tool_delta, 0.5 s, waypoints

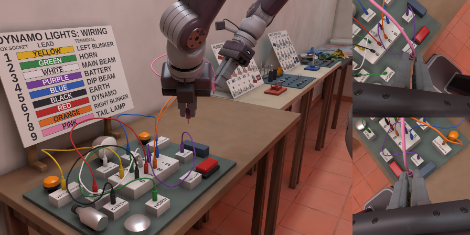R 123 215 902, -53 82 -24, -41 0 91, 11. L 27 221 665, 6 82 57, 100 -1 -9, 11. Base. Camera 468, 0 34 94, 100 0 0

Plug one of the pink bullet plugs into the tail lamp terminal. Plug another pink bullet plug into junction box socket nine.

R574477574500502500490 L515499532500501500489 B500500500
